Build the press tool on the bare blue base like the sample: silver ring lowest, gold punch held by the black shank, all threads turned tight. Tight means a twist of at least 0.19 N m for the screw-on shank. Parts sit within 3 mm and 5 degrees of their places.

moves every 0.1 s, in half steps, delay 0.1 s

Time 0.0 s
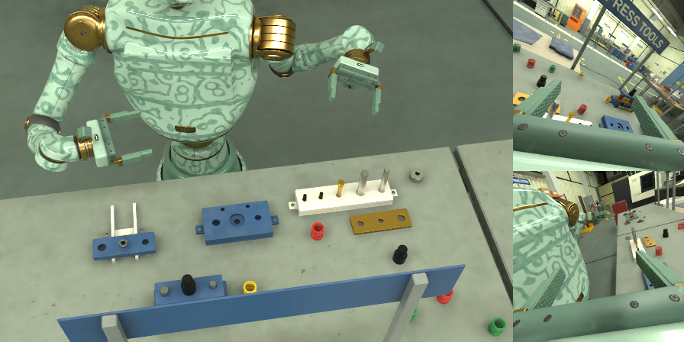C554 R434809503594507532532508405110e355847539 L564810524485507401406468512110e524854607

hold
B499502502
B495508508
B489516517
B484523525
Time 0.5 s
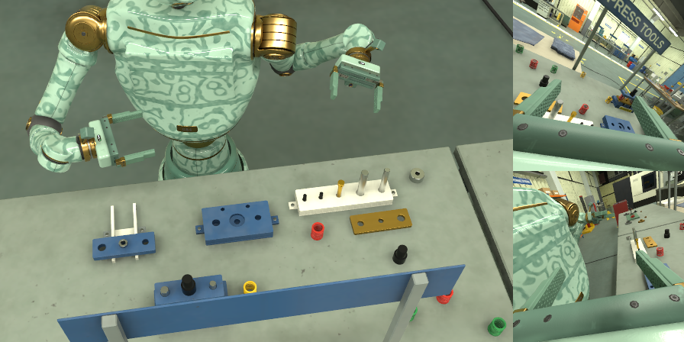C554 R439809504594506534534508406110e360847538 L568810529488507401406468510110e527854611

B480528530
B478531533
B477533535
B477532535
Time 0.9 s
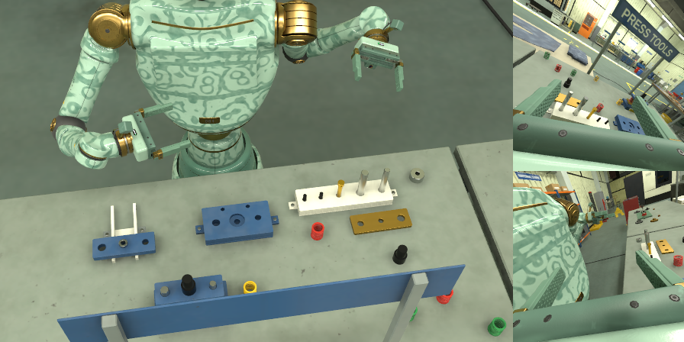C554 R461809512590506543543508410110e378847537 L588810549497507400405468500110e537854626

B479529532
B482525527
R496500499 B487519520
B492512512
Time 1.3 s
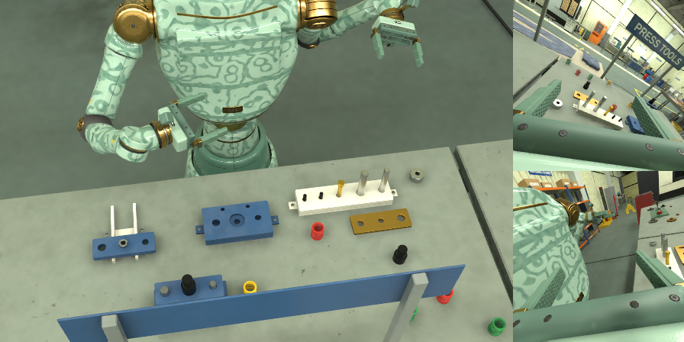C554 R479809520586507551550508414110e394847538 L602811567505506400406468493110e545854640

hold
hold
hold
hold
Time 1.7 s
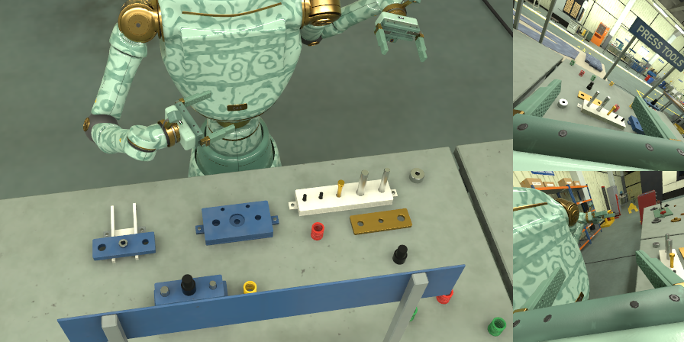C554 R480809520586506551551508414110e395847538 L603810568506507400406468492110e546854641

hold
R502498501 L502498501
R499488502e483476498 L499488502e497478519
R499472502e470448498 L499472502e494454532
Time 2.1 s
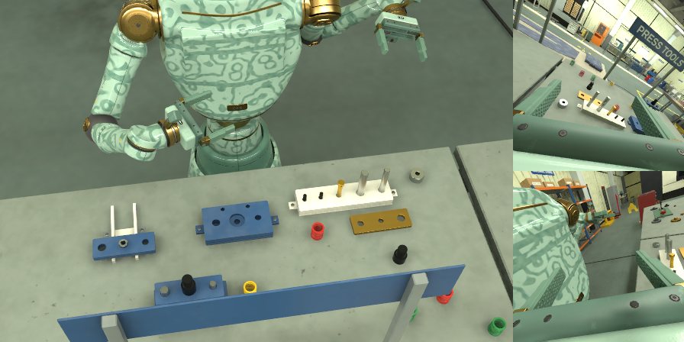C554 R480807521585507552551508414110e394845538 L603809568506507400406468492110e546852643

R497458503e470432498 L499458504e497440534
R499448502e477430496 L500448503e502438534
R500444500e483432495 L500444500e506438532
R501450498e486438498 L500450500e504444525
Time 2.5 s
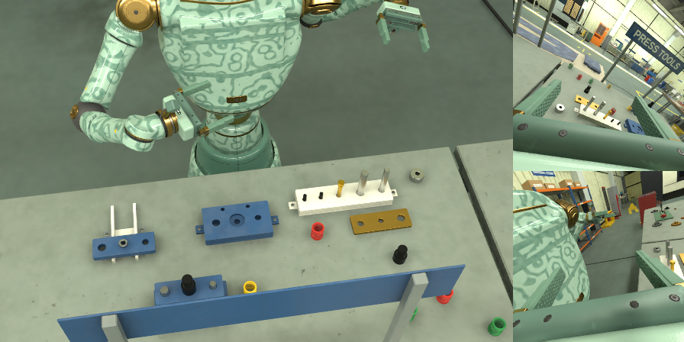C554 R480795521585507551551508414110e389830537 L603797569506507400406468492110e547839650

R500458500e489442501 L500456500e501448520
R498460499e490446502 L500460500e498450517
R500460500e490446502 L500460500e500448518
R500464500e490446502 L500462500e498448520
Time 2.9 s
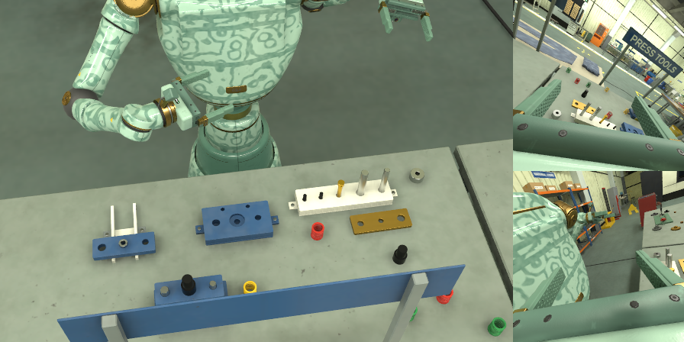C554 R480788521585507552551508414110e387818537 L603790569506507400406468492110e547827654

R500474500e489450506 L500472500e493450517
R498488499e492470503 L500486500e492466515
Re496490502 Le498486509
R501500498
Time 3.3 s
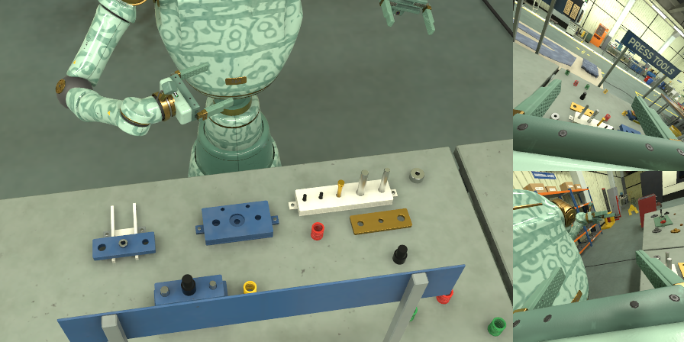C554 R480785521586507551551508414110e385811538 L603786569506507400406468492110e546820657

hold
hold
hold
R499498502 L500496497497500500500
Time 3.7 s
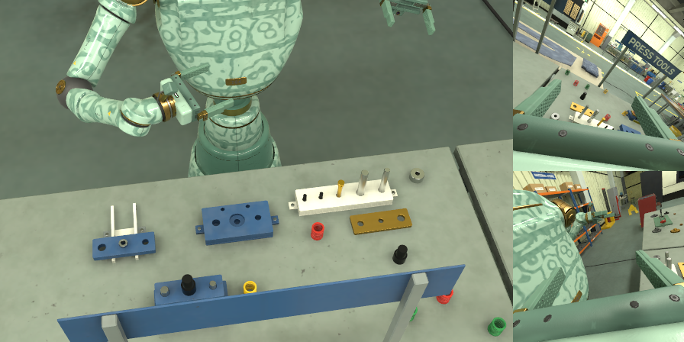C554 R480784521586507551551508414110e385811538 L603786569506507400406468492110e546820657

L496492489494504500500e510502498
L494482476489508501500e521500500
L489472464483512501500e532500497
L483464453479516503500e542502492
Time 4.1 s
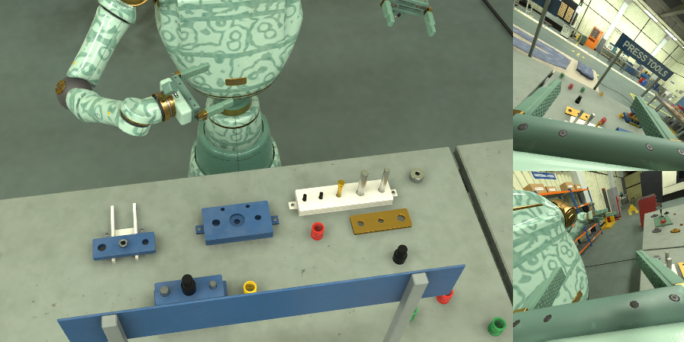C554 R480784521586507551551508414110e385811538 L601781562499497400406467502110e551820657

L479456445473520506500e553502488
L475450438469522510500e563500483
L472448432470524516500e571500480
L467448428470524522500e579496474
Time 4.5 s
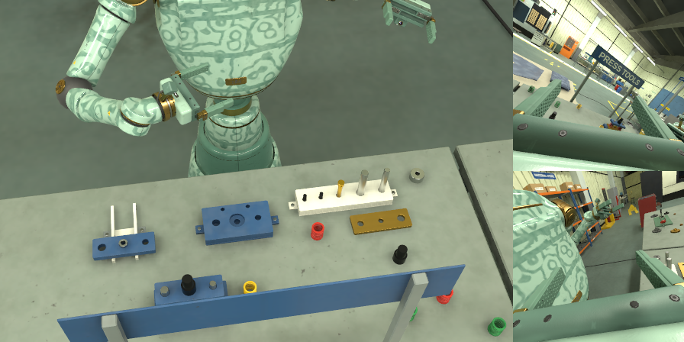C554 R480784521586507551551508414110e385811538 L596772550485478404410462523110e565820653

L465456424475524529500e583490469
L464468417482522535500e587482462
L463488409494520540500e588476458
L461514405507518543500e590468452
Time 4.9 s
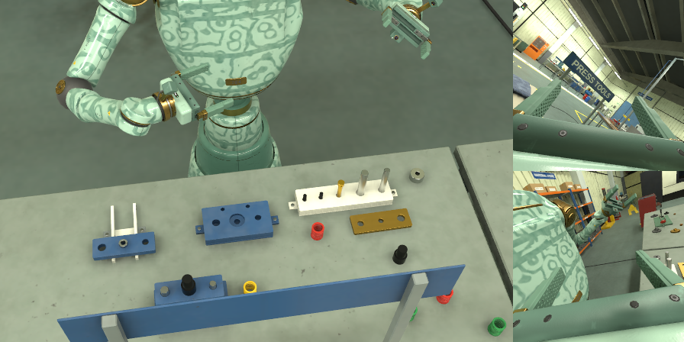C554 R480784521586507551551508414110e385811538 L588766531477461411427446542110e584817645

L457544401522514541500e590458449
L450580400539508537500
L443612410551504529500e585442439
L441636427561502519500e578438433
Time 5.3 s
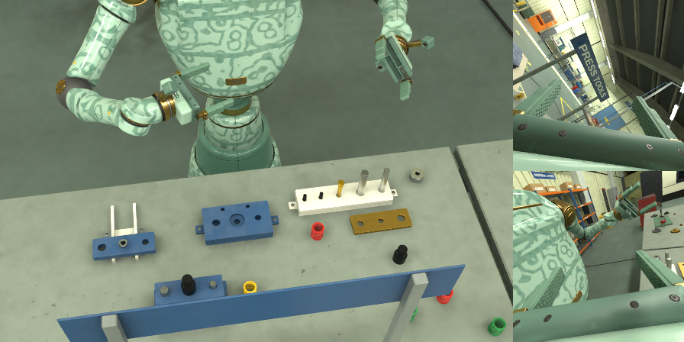C554 R480784521586507551551508414110e385811538 L578782510480478405448420529110e602807633

L443646447567502503500e573432426
L450640469564504487500e567424421
L465626488562504475500e559418418
L490602502557504465500e549410423
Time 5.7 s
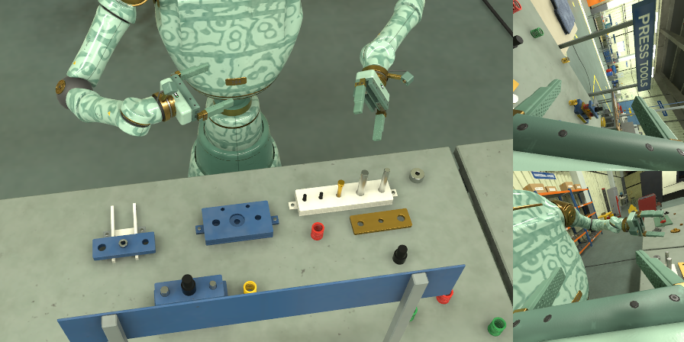C554 R480784521586507551551508414110e385811538 L568811502480524405443418491110e616793617

L515580513550504459500e538406435
L541562523544502456500e526404449
L564548533541496456500e519408469
L579538543540494458500
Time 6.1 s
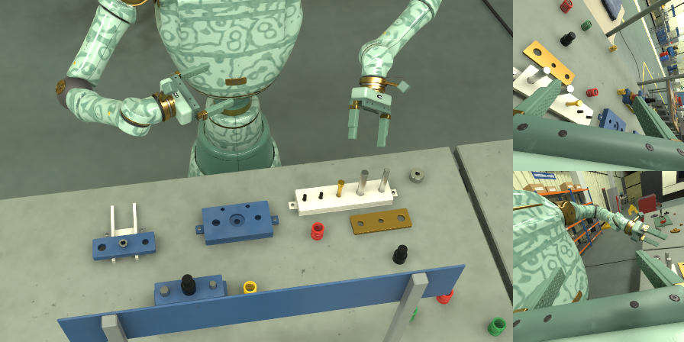C554 R480784521586507551551508414110e385811538 L578825506495559419422447466110e622774606

Re499500502 L587528550539492462500e504422495
Re499498502 L590518552536488465500e500432506
L587508555532486470500e498442511
L579504556530488475500e495452517
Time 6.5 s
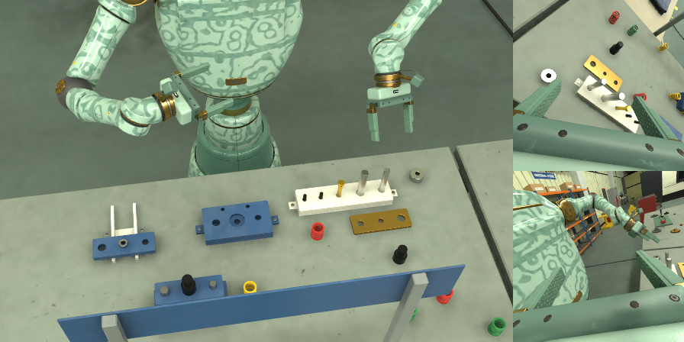C554 R480784521586507551551508414110e385811538 L600829520522577441417484447110e623758607

L567498551523488480500e494462519
L552496543519490485500e495472517
L538496533515492489500e496480510
L524498521508494494500e498490509
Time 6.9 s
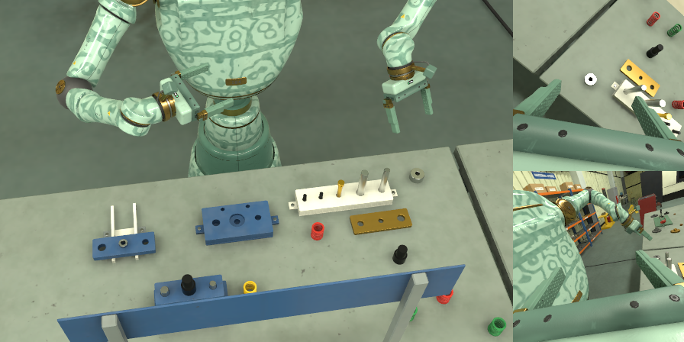C554 R480784521586507551551508414110e385811538 L610829528534581452420498441110e621750610

L509500511
L500498503501500498500
hold
hold
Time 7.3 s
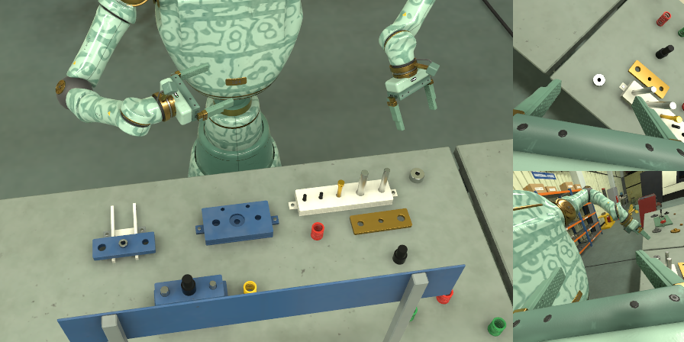C554 R480784521586507551551508414110e385811538 L611829530535582454420501440110e621750611

L500500500
L502514494500500500494
L506542484
L510570474500498500471
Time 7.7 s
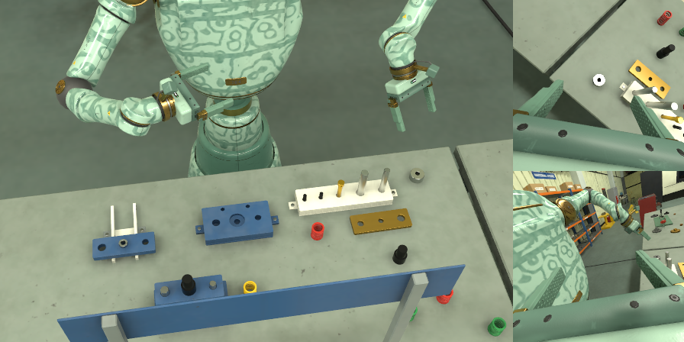C554 R480784521586507551551508414110e385811538 L612835527535582454420501440090e622755609

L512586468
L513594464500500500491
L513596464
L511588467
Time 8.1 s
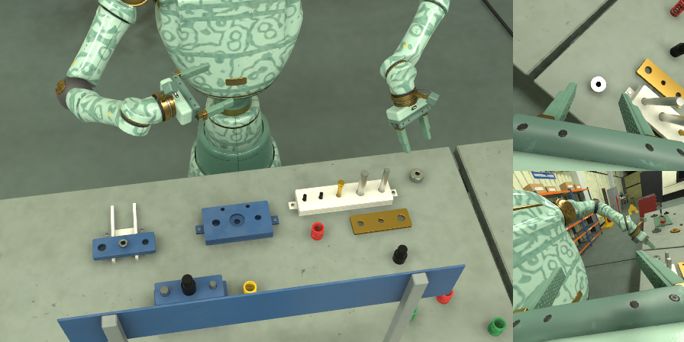C554 R480784521586507551551508414110e385811538 L615853521535582455420501439066e622776604

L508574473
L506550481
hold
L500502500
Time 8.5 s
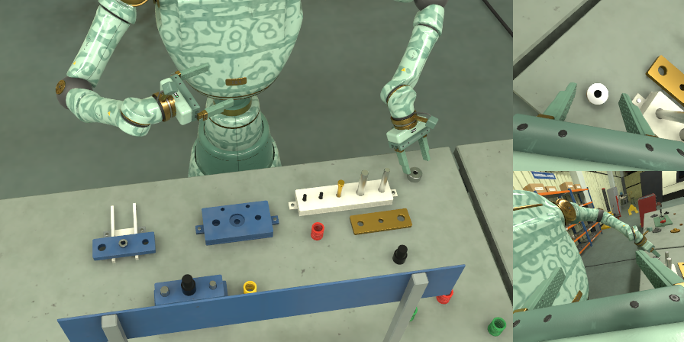C554 R480784521586507551551508414110e385811538 L617864517535582455420501440066e620787601

hold
hold
L474498514500498500500
L451498526
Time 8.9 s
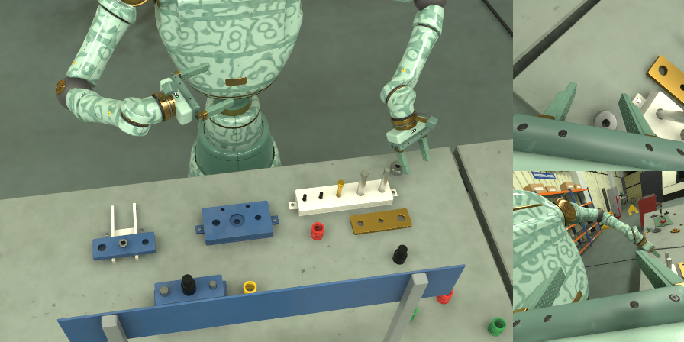C554 R480784521586507551551508414110e385811538 L615864518536582455421501439066e620787601

L446508522498498499500
L458524511498498499500
L480536501
L495540496
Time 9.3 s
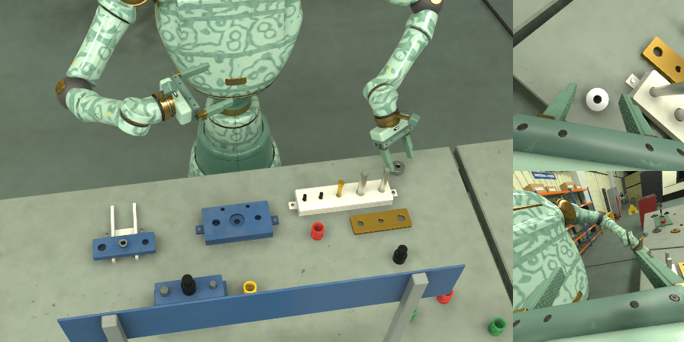C554 R480784521586507551551508414110e385811538 L606869520537581455421501438066e618793601

L501526496
hold
hold
L500498503500500500460
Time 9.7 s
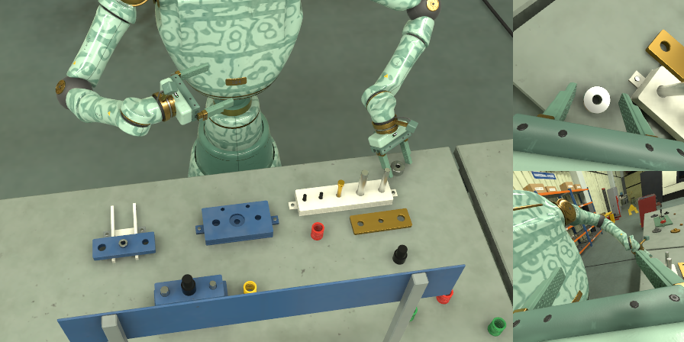C554 R480784521586507551551508414110e385811538 L606872520537581455421501438066e617795601

L502498501500500500460
L500498500500500500460
L500500500500500500461
hold
hold
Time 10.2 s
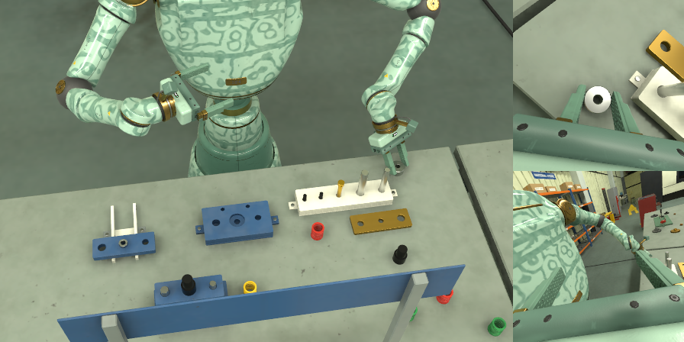C554 R480784521586507551551508414110e385811538 L607872520537581455421501438039e617795601

L497468500500504500500
L494436498500510500500
L485410492500518500500
L471398488500524500500
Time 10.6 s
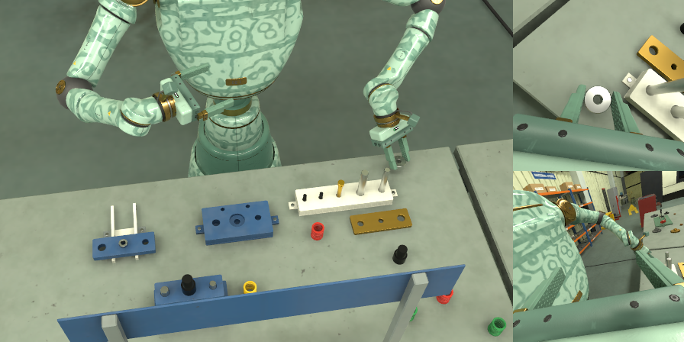C554 R480784521585507551551508414110e385811538 L605861519533582453417501444039e620787602

L451400480500528500500
L433412473500528500500
L417428467498528499500
L407446463498528499500
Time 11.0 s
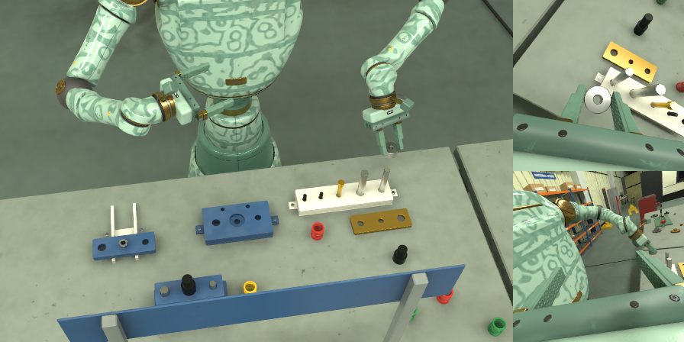C554 R480784521586507551551508414110e385811538 L591842513523582447408502462039e620784599

L400462460499528502500
L395474459499528502500
L392484459500528500500
L392492459500528500500
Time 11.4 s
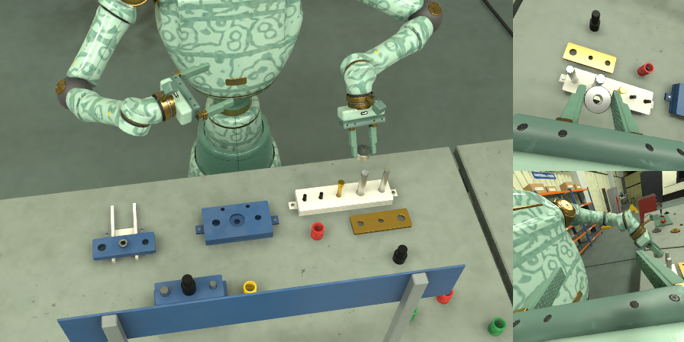C554 R480784521585507551551508414110e385811538 L569837504512582444402502482039e613798585

L392500459499528502500
L391506460499528502500
L393510462497526500500
L394514463497526500500e433540443
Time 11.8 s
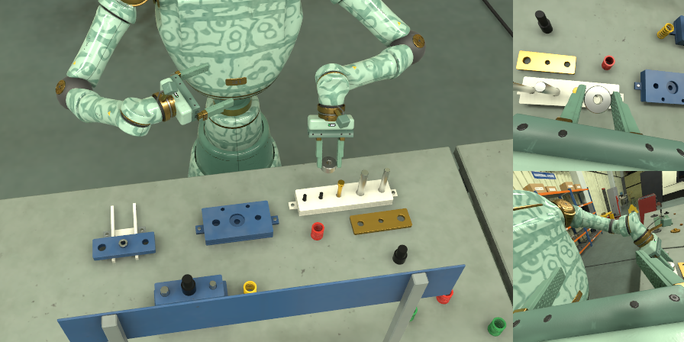C554 R480784521585507551551508414110e385811538 L543839493499582443400502505039e600808569

L394518463500528500500e429534448
L393522464500528500500
L396528464499528502500
L396530464499528502500
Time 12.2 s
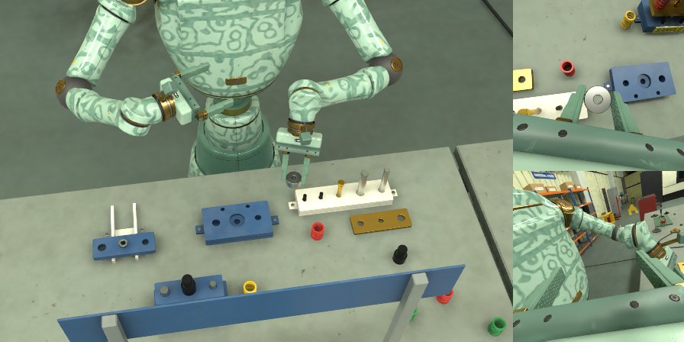C554 R480784521585507551551508414110e385811538 L523844485489583445403502523039e585814558

L398534464499528502500
L400536465500526503500
L401542467500526503500e427510468
L409546470499526502500e429508475
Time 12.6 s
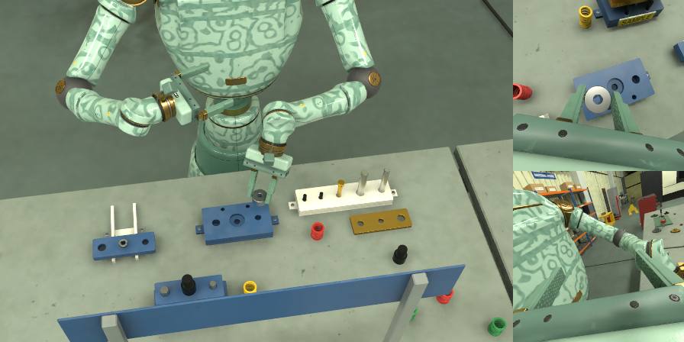C554 R480784521585507551551508414110e385811538 L498854476476583449411501545039e569816549

L435550477499520502500
L462548488499512502500
L487530497499506502500
hold
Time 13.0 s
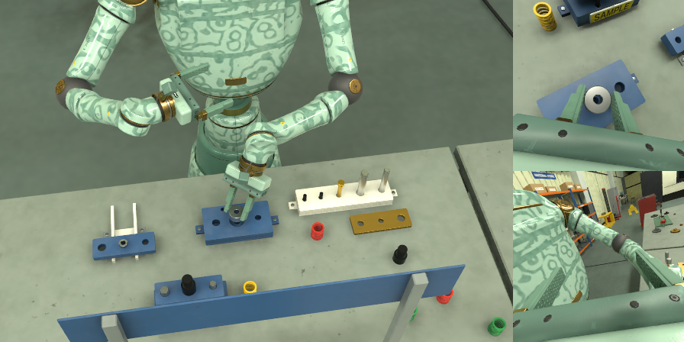C554 R480784521586507551551508414110e385811538 L491862473471582451415502552039e561817547

L504502501
hold
L503502500
L502514501
